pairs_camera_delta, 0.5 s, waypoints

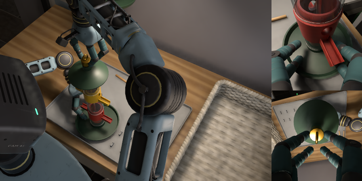R -131 -101 814, -2 58 81, -74 -56 38, 24, tips 18 -19 131, 19 21 131, -19 15 130, -19 -15 130. L -172 80 1093, 46 87 17, -80 48 -36, 60, tips 19 38 131, 19 -38 131, -19 -38 131, -19 39 131. Base. Camera 970, 1 -59 -81

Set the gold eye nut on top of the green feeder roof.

R: position x=+3 y=+17 z=-13 rotation rx=-1.7 ry=+43.5 rz=+60.3 grip=-15 thumb thumb_x=+0 thumb_y=+5 thumb_z=-1 index index_x=+0 index_y=-3 index_z=+0 middle middle_x=+0 middle_y=+0 middle_z=+0 ring ring_x=+0 ring_y=+1 ring_z=+0 | L: position x=-1 y=+3 z=+5 rotation rx=+0.1 ry=-0.1 rz=+0.1 grip=+1 thumb thumb_x=+0 thumb_y=+0 thumb_z=+0 index index_x=+0 index_y=+0 index_z=+0 middle middle_x=+0 middle_y=+0 middle_z=+0 ring ring_x=+0 ring_y=-2 ring_z=+1 | base forward=+0 left=+0 turn_left=+0.0
